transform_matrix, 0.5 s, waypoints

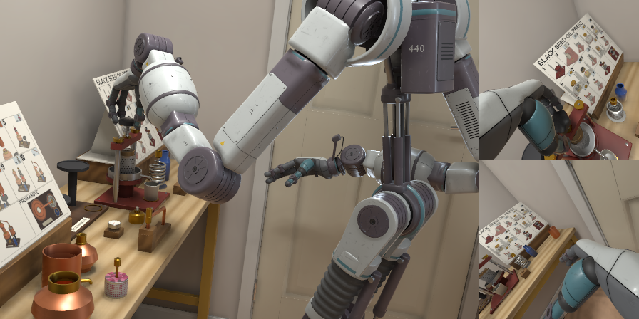R 390 -165 68, 37 83 -42, 87 -46 -16, 119, tips 21 -14 152, 30 130 154, 6 130 154. L 676 243 241, 0 -1 -100, -100 2 0, 62, tips 22 -17 153, 34 -99 155, 9 -100 155. Base. Camera -663 1419 634, 59 -76 -26, -77 -63 11
right matrix: 0.323 0.872 0.366 0.390 0.309 -0.463 0.831 -0.165 0.894 -0.155 -0.419 0.068; gripper: 0.119; thumb: 0.021 -0.014 0.152; index: 0.030 0.130 0.154; middle: 0.006 0.130 0.154
left matrix: -0.021 -1.000 -0.004 0.676 -1.000 0.021 -0.012 0.243 0.012 0.004 -1.000 0.241; gripper: 0.062; thumb: 0.022 -0.017 0.153; index: 0.034 -0.099 0.155; middle: 0.009 -0.100 0.155
base: 0.000 0.000 0.000

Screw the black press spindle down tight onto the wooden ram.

right matrix: 0.323 0.872 0.367 0.390 0.308 -0.463 0.831 -0.166 0.895 -0.156 -0.418 0.068; middle: 0.006 0.130 0.155
left matrix: 0.705 -0.709 -0.001 0.681 -0.709 -0.705 -0.003 0.248 0.001 0.002 -1.000 0.244; thumb: 0.022 -0.016 0.153; index: 0.034 -0.100 0.155
